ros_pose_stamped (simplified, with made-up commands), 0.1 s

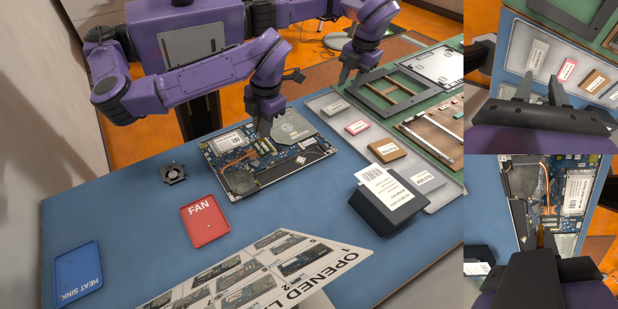R 445 98 934, 0 0 -100, -95 -31 0, 16. L 350 429 922, 0 0 -100, 93 37 0, 34. Base. Camera 846 -97 1390, -60 16 -78, 31 95 -4
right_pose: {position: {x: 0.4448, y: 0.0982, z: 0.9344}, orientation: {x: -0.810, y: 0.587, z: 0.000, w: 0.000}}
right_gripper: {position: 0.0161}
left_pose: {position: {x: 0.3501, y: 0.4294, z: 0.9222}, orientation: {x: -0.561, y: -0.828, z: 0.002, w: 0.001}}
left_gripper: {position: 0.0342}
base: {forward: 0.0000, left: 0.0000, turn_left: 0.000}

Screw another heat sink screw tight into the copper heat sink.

right_pose: {position: {x: 0.4450, y: 0.0979, z: 0.9334}, orientation: {x: -0.810, y: 0.586, z: 0.000, w: -0.001}}
right_gripper: {position: 0.0004}
left_pose: {position: {x: 0.3503, y: 0.4293, z: 0.9222}, orientation: {x: -0.561, y: -0.828, z: 0.002, w: 0.002}}
